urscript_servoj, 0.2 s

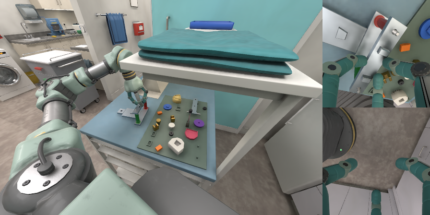R joints 86 102 -78 138 -122 117 -91, 233 -440 57, 0 0 -100, -3 -100 0, 70, tips 0 -43 147, 38 22 147, -37 21 147. L joints 79 75 -61 105 -121 121 -21, 424 409 107, 9 -21 -97, 98 -18 13, 27, tips 0 20 145, 22 -12 146, -18 -7 144. Torso joints 302. Base. Head 34 40. Camera 93 48 477, 63 43 -65, 56 -83 0
servoj([1.5092, 1.7871, -1.3620, 2.4158, -2.1372, 2.0407, -1.5859]) # right
rq_move(129) # right
set_thumb([0.000, -0.043, 0.147]) # right
set_index([0.038, 0.022, 0.147]) # right
set_middle([-0.037, 0.021, 0.147]) # right
servoj([1.3804, 1.3167, -1.0638, 1.8402, -2.1147, 2.1151, -0.3710]) # left
rq_move(206) # left
set_thumb([0.000, 0.020, 0.145]) # left
set_index([0.022, -0.012, 0.146]) # left
set_middle([-0.018, -0.007, 0.144]) # left
set_torso([0.302])
set_base([0.000, 0.000, 0.0000])
set_head([0.5990, 0.6994])

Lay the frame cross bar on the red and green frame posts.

servoj([1.5091, 1.7862, -1.3617, 2.4156, -2.1374, 2.0414, -1.5855]) # right
set_index([0.037, 0.022, 0.146]) # right
set_middle([-0.037, 0.022, 0.147]) # right
servoj([1.3812, 1.3167, -1.0651, 1.8403, -2.1159, 2.1172, -0.3722]) # left
rq_move(233) # left
set_thumb([0.000, 0.019, 0.145]) # left
set_index([0.020, -0.011, 0.146]) # left
set_middle([-0.017, -0.008, 0.144]) # left
set_base([0.000, 0.000, 0.0001])
